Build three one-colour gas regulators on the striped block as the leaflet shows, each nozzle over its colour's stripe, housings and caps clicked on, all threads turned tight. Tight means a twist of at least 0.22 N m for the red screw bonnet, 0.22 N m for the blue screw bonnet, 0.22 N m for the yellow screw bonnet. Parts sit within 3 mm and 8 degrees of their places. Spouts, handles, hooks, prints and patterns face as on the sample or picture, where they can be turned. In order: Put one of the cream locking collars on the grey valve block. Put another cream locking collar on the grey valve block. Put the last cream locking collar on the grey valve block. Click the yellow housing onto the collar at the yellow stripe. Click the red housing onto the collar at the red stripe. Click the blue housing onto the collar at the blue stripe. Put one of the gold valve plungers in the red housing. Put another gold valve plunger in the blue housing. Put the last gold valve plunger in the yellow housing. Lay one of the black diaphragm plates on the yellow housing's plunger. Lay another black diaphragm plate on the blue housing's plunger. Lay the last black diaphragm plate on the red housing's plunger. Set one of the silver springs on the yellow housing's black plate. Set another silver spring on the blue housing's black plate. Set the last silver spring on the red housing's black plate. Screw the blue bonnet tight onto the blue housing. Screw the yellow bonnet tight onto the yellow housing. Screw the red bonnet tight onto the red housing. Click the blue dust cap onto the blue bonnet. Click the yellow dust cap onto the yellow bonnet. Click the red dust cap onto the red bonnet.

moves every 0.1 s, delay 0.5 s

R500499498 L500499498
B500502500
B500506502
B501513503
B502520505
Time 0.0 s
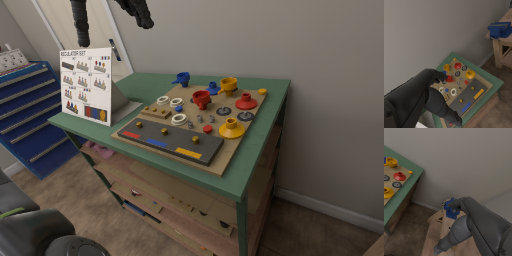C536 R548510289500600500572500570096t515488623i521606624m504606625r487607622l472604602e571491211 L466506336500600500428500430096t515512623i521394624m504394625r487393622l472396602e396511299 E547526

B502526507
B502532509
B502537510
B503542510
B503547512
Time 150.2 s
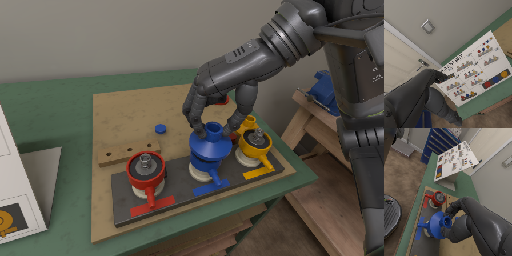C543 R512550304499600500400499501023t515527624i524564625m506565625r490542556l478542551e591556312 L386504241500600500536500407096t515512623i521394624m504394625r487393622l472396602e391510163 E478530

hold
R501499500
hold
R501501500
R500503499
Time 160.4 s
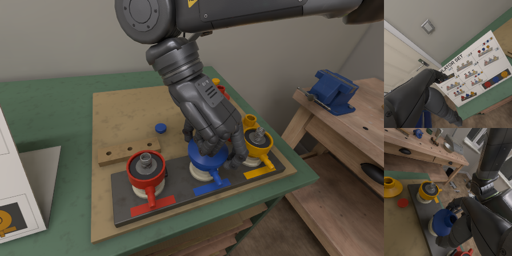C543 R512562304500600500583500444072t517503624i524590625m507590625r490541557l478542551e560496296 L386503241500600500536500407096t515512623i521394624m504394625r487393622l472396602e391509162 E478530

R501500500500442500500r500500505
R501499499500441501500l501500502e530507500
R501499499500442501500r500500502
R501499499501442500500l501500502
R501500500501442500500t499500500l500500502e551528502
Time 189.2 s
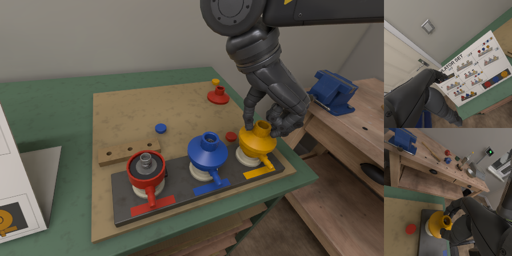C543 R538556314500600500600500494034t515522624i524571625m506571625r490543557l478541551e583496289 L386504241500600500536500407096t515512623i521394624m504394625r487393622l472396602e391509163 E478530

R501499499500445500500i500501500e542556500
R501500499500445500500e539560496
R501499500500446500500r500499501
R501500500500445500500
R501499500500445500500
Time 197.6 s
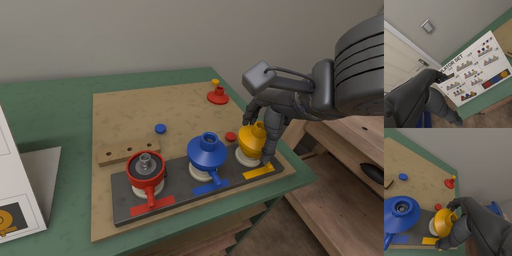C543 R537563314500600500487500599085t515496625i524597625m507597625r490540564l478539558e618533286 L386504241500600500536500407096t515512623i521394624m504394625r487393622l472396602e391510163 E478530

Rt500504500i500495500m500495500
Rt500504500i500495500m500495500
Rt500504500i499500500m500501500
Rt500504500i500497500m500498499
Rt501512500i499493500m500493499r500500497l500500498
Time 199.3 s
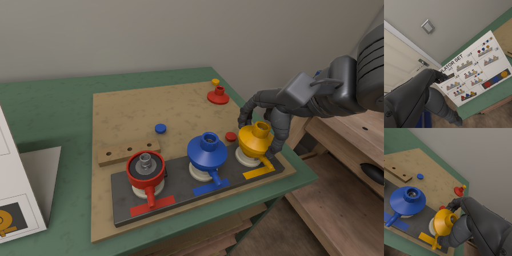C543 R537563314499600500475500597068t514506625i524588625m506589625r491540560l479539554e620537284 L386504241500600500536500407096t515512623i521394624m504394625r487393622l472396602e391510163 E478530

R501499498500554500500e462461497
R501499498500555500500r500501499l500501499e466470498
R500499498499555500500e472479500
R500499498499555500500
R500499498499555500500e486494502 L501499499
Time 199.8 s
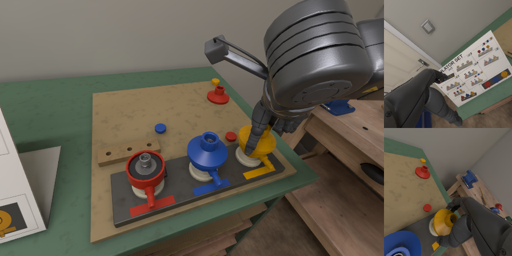C543 R537563314499600500565500576068t515506625i524588625m506589625r490541557l478541552e599515295 L386504241500600500536500407096t515512623i521394624m504394625r487393622l472396602e391509162 E478530

R500499498499554501500
R500499498500553501500e505511507
R500499498500543501500e512519510
R500499498499531501500
R500499499500492500500e497495498
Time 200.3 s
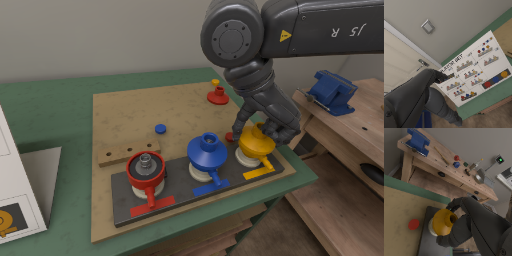C543 R538563315500600501600500490068t517506625i524588625m506589625r490542556l478542551e584502295 L386504241500600500536500407096t515512623i521394624m504394625r487393622l472396602e391510163 E478530

Rt508521499r500501500
hold
hold
Rt499522499m501491499
R501499500500502500500t499524498i498487499m501490498
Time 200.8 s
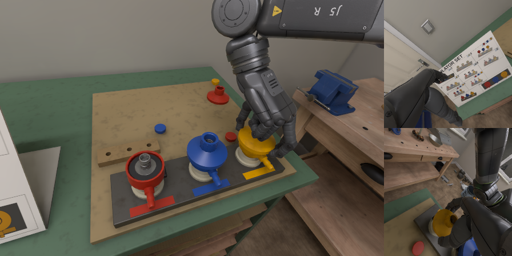C543 R538563314500600500563500422067t510505624i526587625m507588625r490542556l478542551e585506297 L386504241500600500536500407096t515512623i521394624m504394625r487393622l472396602e391509162 E478530

R501499500500507500500t499525498
R501499500500511500500e505506502
R501499500500514501500m500489499e507510504
R500499499500513501500
R500499498500508500500t508524498m499487498
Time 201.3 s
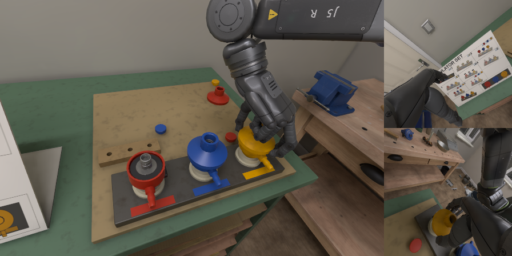C543 R538563315501600501574500433068t517505625i524587625m506587625r490543556l478542551e584505297 L386504241500600500536500407096t515512623i521394624m504394625r487393622l472396602e391510163 E478530

R499499498500504500500t512524498
hold
Rt514524499
R500499499500500500500
Rt515525498
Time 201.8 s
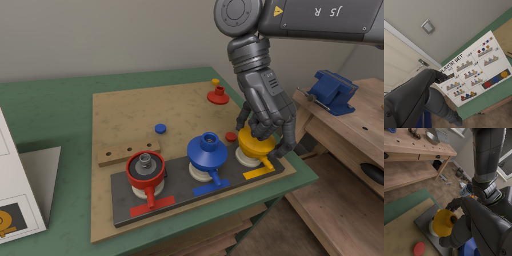C543 R538563315500600501562500421067t509506624i525587625m507589625r490543556l478542551e586507298 L386504241500600500536500407096t515512623i521394624m504394625r487393622l472396602e391509162 E478530

hold
Rt516525498i496487499
hold
R501499499500500500500
Rt517525498i495487500m498487499
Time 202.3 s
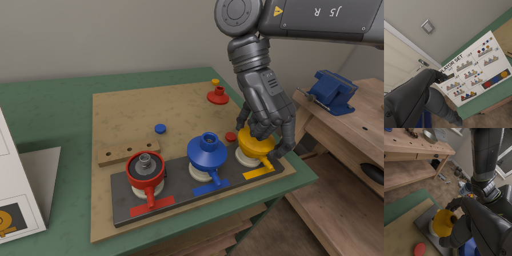C543 R538563315501600500561500421067t509505624i526586625m507588625r490543556l478542551e586507298 L386504241500600500536500407096t515512623i521394624m504394625r487393622l472396602e391510163 E478530

hold
hold
R500499499501502500500t510515500i498492500m499493499
R500499499501498501500t502503500i500499500m500499500
Rt500499500i500501500m500501500
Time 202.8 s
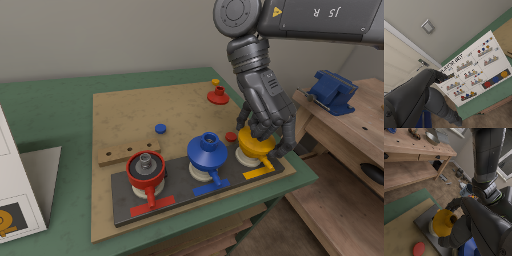C543 R538563315501600500564500423067t512505624i525586625m507588625r490543556l478542551e586507298 L386504241500600500536500407096t515512623i521394624m504394625r487393622l472396602e391510163 E478530

Rt500498500i500501500m500501500
Rt500498500i500502500m500502500
R501499499500501500500t500498500i500502500m500502500
Rt501494500i499508500m500507500r500499502l500499502
R501498499500496500500t502495500r500497504l500499503e497495498
R501495499500476500500i499505500r500498506l501498506e490483491
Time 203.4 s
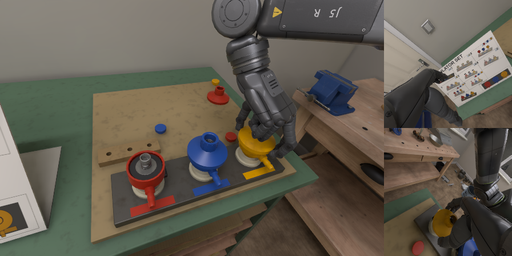C543 R538563315500600501567501425070t512504624i525588625m507589625r490543556l478542551e586507298 L386504241500600500536500407096t515512623i521394624m504394625r487393622l472396602e391510163 E478530

R500491499500453500500t502499500r500499504l500499503e489477485
R500488499501441500500i499500500l501498503e496480483
R501486499501439500500r500500502l501499503e508489485
R502486499500439500500l501499503e520499488
R502486500500439500500r500500502e529508489
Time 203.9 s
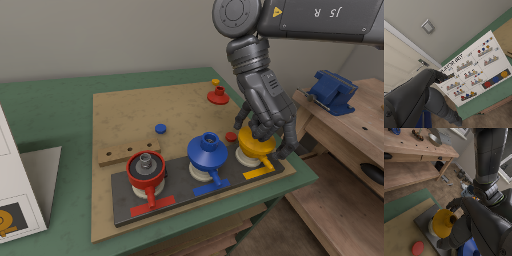C543 R538563315500600501567500426083t513498624i525596626m507596626r490541558l478541553e585507298 L386504241500600500536500407096t515512623i521394624m504394625r487393622l472396602e391510163 E478530

R502485500500439500500r500500502l500500501e537516489
R501484501500442500500t500504500i500498500m499498500r500500502l500500501e540522489
R500482510500456499500t500509500i500492500m499492500e530520493
R498483521500470499500t500513500i500489500m500488500e516519502
R495492536500476500500t500512500i500489500m500488500e509523511
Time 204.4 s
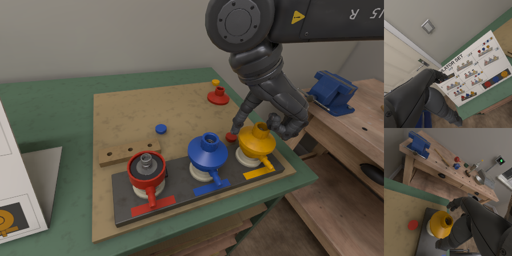C543 R538558315499600501599501512085t515497624i524597626m507597625r490540563l479539558e587500291 L386504241500600500536500407096t515512623i521394624m504394625r487393622l472396602e391510163 E478530

R493503548500475500500t500512500i500489500m500488500
R493510554500475500500t501500500i500498500m500497500
R493512555501476500500t501506500i500498500m500497500l500500499
R492513555501476500500t501500500i500498500m500497500l501500500e500516511
R492512555501476500500t500504500i500495500m500495500l501500500e496512511
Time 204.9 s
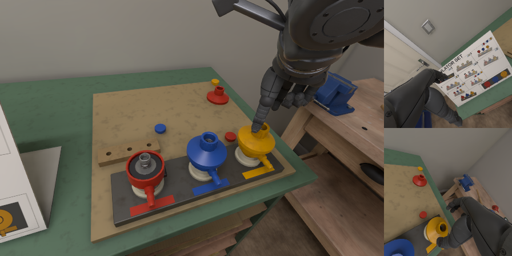C543 R537549319499600501554500584070t515505624i524590626m506590625r490540566l479539560e602508288 L386504241500600500536500407096t515512623i521394624m504394625r487393622l472396602e391510163 E478530

R492512555501477500500t499503500i500495500l500500501e493510512
R492514555501477500500t500505499i500498499m500497499l499500500
R492516553500475500500t500514498i500494499m500493498r500500498l500500498
R493518549500474501500t500501500i500498500m500499500r499500500l500500499
R495521534501479501500t500497501i500500501m500502501r500500501l501500500
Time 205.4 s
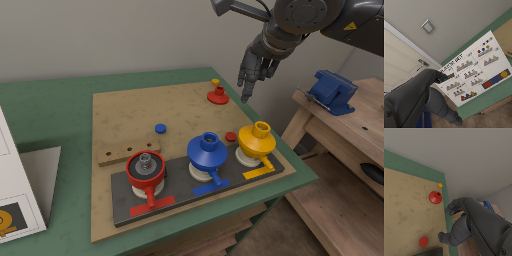C543 R533553345499600500514500599051t516515624i524581626m506580626r490540566l479539559e604519294 L386504241500600500536500407096t515512623i521394624m504394625r487393622l472396602e391510163 E478530

R497522520501486501500l500500501
R498517508501493500500i500501500
R499510501t500499500
hold
R501501499500500501500
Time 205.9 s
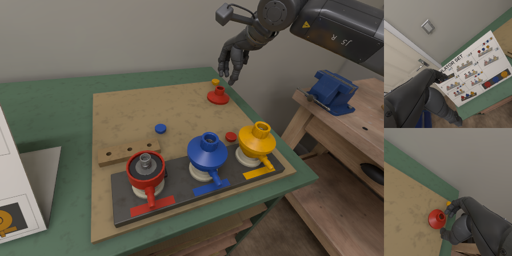C543 R529561372500600499471501596034t515524623i524574625m506572624r490540565l479539558e598525302 L386504241500600500536500407096t515512623i521394624m504394625r487393622l472396602e391510163 E478530

hold
hold
R500499499
hold
hold
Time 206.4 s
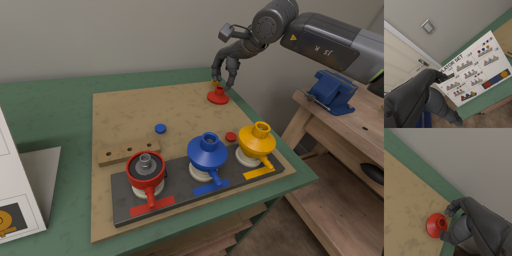C543 R528568378500600500459500591043t515518624i524576625m506576626r490540566l479539559e598530304 L386504241500600500536500407096t515512623i521394624m504394625r487393622l472396602e391510162 E478530

R499505499
R499511498t500503500i500497500m500497500
R500514498500500499500t500505500i500495500m500495500
R500512499t500505500i500495500m500495500
R500507499t500505500i500495500m500494500
Rt500504500i500495500m500494500
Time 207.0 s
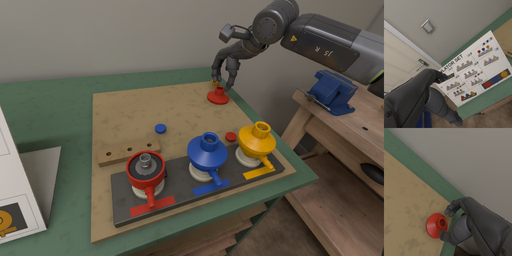C543 R528568378499600500458500591043t515518624i524576625m506576626r490540566l479539559e598530304 L386504241500600500536500407096t515512623i521394624m504394625r487393622l472396602e391510163 E478530

Rt500504500i500495500m500494500
Rt500504500i500495500m500494500
Rt500502500i500495500m500499500
Rt499500500i500494500m500500499
Rt500506498i500498499m500496498r500500499
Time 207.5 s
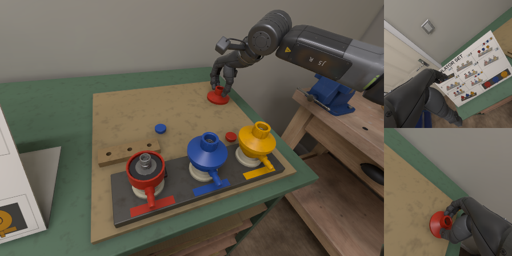C543 R528574378500600500458500591031t515524624i524570625m506569626r490540566l479539559e598532304 L386504241500600500536500407096t515512623i521394624m504394625r487393622l472396602e391510162 E478530

Rt501511497i499497498m500494498r500500497l500501498
Rt501510498i499499499m500495499l501500497
R500495500t501510498i499496499m500495499r500500497l501501497
R501490499r500500497l501501497
R498484494500498500500m500494498e500492497
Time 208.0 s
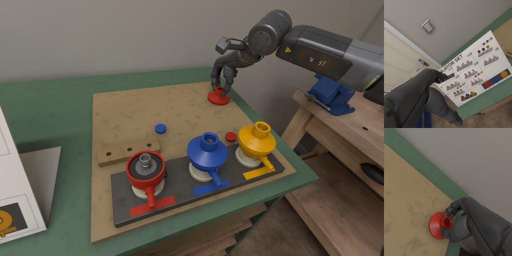C543 R528574378500600500458500591025t515524625i524564626m506566626r490540566l479539559e598532304 L386504241500600500536500407096t515512623i521394624m504394625r487393622l472396602e391510163 E478530

R494481486500495500500t501510498r500500497l500500498
R487479474500490500500r500500497l500500498
R483481464500485500500t501512497i499495498m500493497l500500498
R479482457500482501500t501513497i499494498r499501497l500501498
R477484453500483501500m499492497l500501498
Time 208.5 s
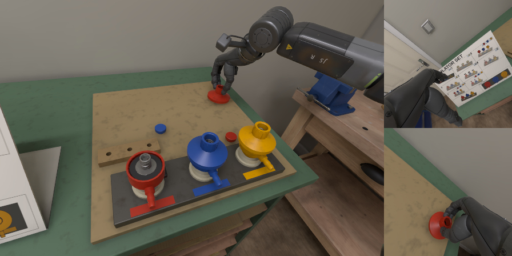C543 R528572377500600500458500591023t515527624i523565625m506565626r491540562l479540556e598531304 L386504241500600500536500407096t515512623i521394624m504394625r487393622l472396602e391510162 E478530

R476483451499483500500e504493494
R476483451499483500500r500501499l500501499e500491496
R476483452500483500500e497491498
R475483451500483500500e496491499
R476484451499483500500r500502499e494490500
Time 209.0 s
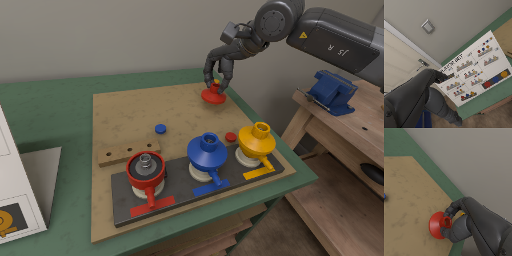C543 R520563362500600500439500579023t516527624i523564625m507565625r490541558l479541552e600529302 L386504241500600500536500407096t515512623i521394624m504394625r487393622l472396602e391510163 E478530

R476484450499483500500e491489501
R476483450500482500500e490489502
R476483451500483501500e487489503
R476483452499483501500e485487503
R477484452499483500500e482485503
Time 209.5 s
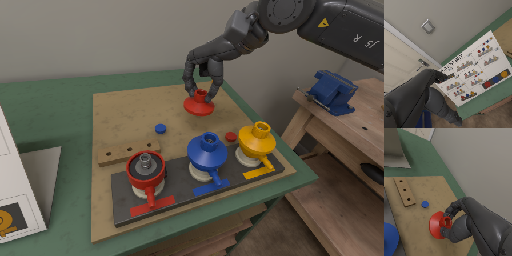C543 R507555337500600501418500558023t516526624i523564625m506564625r490542556l478542551e600525300 L386504241500600500536500407096t515512623i521394624m504394625r487393622l472396602e391509163 E478530

R478486454500483500500e482487504
R480490458500482500500e481490505
R484498466499484500500e484495506
R489508477499488500500t500514496e489500506
R495514488499493501500
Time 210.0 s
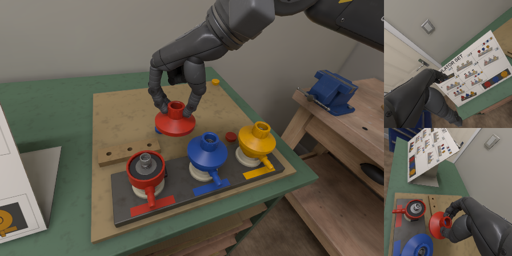C543 R494547312500600500405500530023t516527624i523564625m506564625r490543556l478542551e595519301 L386504241500600500536500407096t515512623i521394624m504394625r487393622l472396602e391510163 E478530

R499514496
R501510499500499501500
R501506500
R501503500500500500500
hold
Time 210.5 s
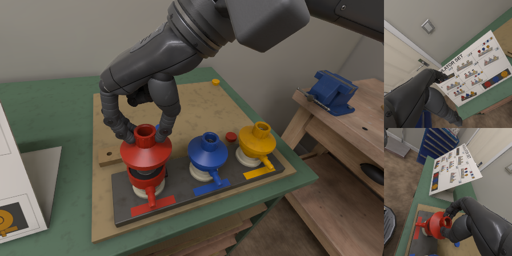C543 R486547294500600500400500504023t516527624i523564625m506565625r490543556l478542551e586514303 L386504241500600500536500407096t515512623i521394624m504394625r487393622l472396602e391510163 E478530

hold
R502499499
hold
hold
hold
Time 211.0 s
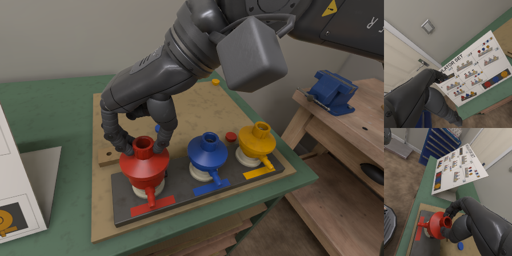C543 R485551294500600500400500502023t515527624i523564625m506565625r490543556l478542551e586516305 L386504241500600500536500407096t515512623i521394624m504394625r487393622l472396602e391510163 E478530

R501500500
R501503500
R501505500
R501505500
R501504499
R501505499
R501505499
R501505500
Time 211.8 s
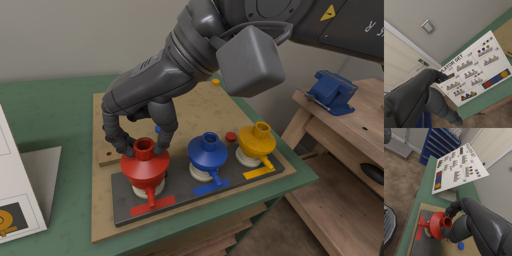C543 R485552294500600500400500502023t515527624i523564625m506565625r490543556l478542551e586517305 L386504241500600500536500407096t515512623i521394624m504394625r487393622l472396602e391510163 E478530

hold
R502501499
hold
hold
R502500499500520500500t500512497i500495499m500491496e501483489
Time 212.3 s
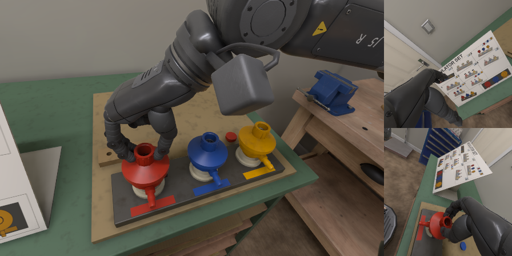C543 R485555294500600500400500502023t515527624i523564625m506565625r490543556l478542551e586518305 L386504241500600500536500407096t515512623i521394624m504394625r487393622l472396602e391510163 E478530

R502500499500540500500t501514497i500494499
R502500498500551500500
R501500499500553500500m500490496e478455475
R502501500500555499500t503512497e464463484
R502500499500557499500e451478499
R502500499500559500500e441488507
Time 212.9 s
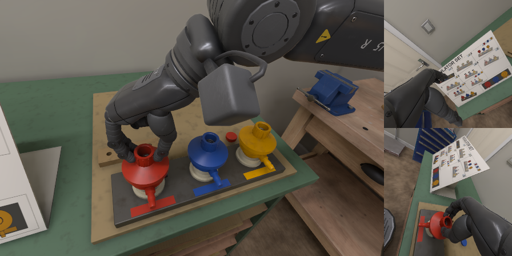C543 R485556294500600500402500520022t514527624i524564625m506565625r490543556l478542551e587516304 L386504241500600500536500407096t515512623i521394624m504394625r487393622l472396602e391509162 E478530

R502500499500560500500t504513497i498493498
R502500499500559499500
R502500498500559499500
R502500498500560499500e452486480
R502500498500559499500
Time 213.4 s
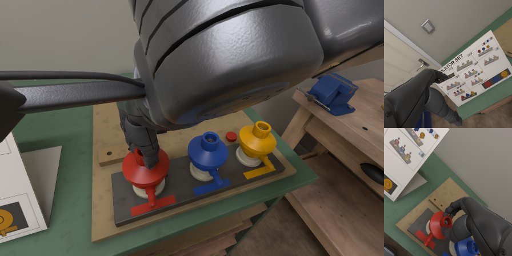C543 R485556294500600500460500592022t514528624i524564626m506566625r490543556l478542551e574498296 L386504241500600500536500407096t515512623i521394624m504394625r487393622l472396602e391509163 E478530

R502500498500559499500e463496486
R502500498499559500500
R501500498499559500500t500507498i499496499m500496498e477502495
R501500499499558500500t499500500i500501500m500501500
R501500499500546500500t499499500
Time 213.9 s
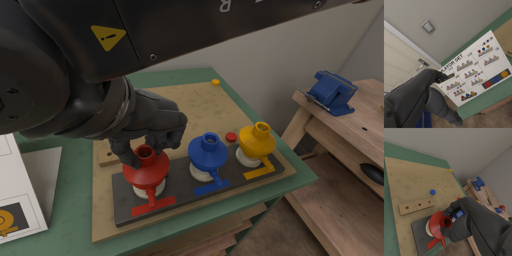C543 R486556294499600500559500580022t516528624i524565626m506565625r490543556l478542551e547490291 L386504241500600500536500407096t515512623i521394624m504394625r487393622l472396602e391509163 E478530

R501500499500524500500t500499500i500502500m500502500e498506506
R502500499500494500500t501499500i500502500m500502500e502507509
R502500499500466500500t501498500i500503500m500503500
R501499499500448501500t500492500i500509500m500508501r500498504l500498502e509498501
R501499499500441501500t498485499i500513499m500513500r500499503l500499502e515494498
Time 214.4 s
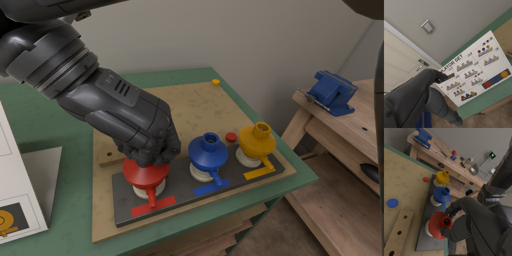C543 R486556294500600500599500490025t516526625i524566626m506566625r490543556l478542551e534490287 L386504241500600500536500407096t515512623i521394624m504394625r487393622l472396602e392509163 E478530

R501498499500441500500t499483499i500516499m500517500r500498507l501498506
R501499500500441500500t499483500i500517500m500518500r500500504l500500504e527501508
R501500501500442500500t500485500i500517500m500517500r500500504l500499502
R502499500500442500500r500500502l500500502
R501499499500441500500t500495500r500500502
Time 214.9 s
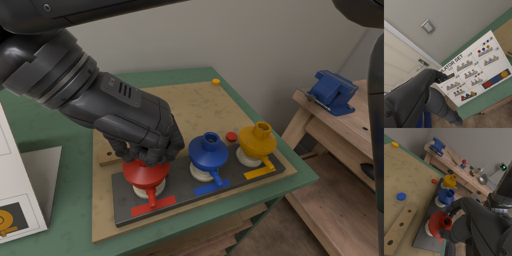C543 R486556294500600500596501529036t516521625i524573626m506572625r490542558l478541552e536492289 L386504241500600500536500407096t515512623i521394624m504394625r487393622l472396602e392509163 E478530

R501499499500442501500
R501499500500442501500r500499501l500500501
R502499500500441500500r500499501
R502500500501442500500l501500501e546543518
R502500500500444500500r500500501
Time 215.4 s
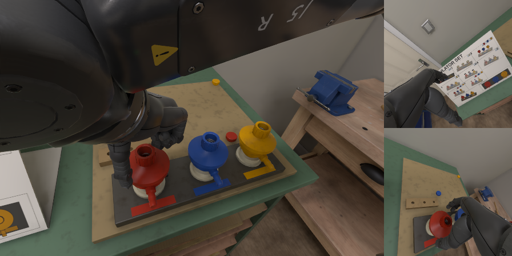C543 R486556294500600499522500597083t515498624i524596625m506596625r490541564l478540557e551494295 L386504241500600500536500407096t515512623i521394624m504394625r487393622l472396602e391509163 E478530

R501499500500445500500r500500501
R500499500500444500500l500499501e511557520 Le500501500
R501502500500452501500e495559522
R501509501499472501500e492547516
R501513500t500504500i500494500m500496500
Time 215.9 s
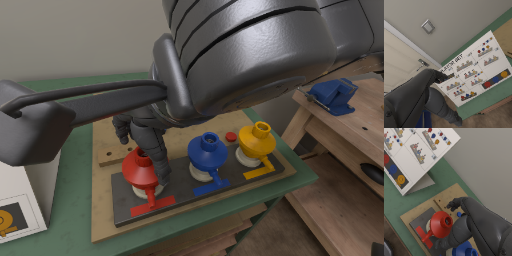C543 R485556294500600500428500569085t515497624i524597625m506597625r490540565l479540559e575512307 L386504241500600500536500407096t515512623i521394624m504394625r487393622l472396602e391510163 E478530

R501514498t500505500m500495500
R502512498t500505500i500494500m500495500
Rt500505500i500494500m500495500
R501501500t500505500i500494500m500495500
Rt500505500i500498500m500495500
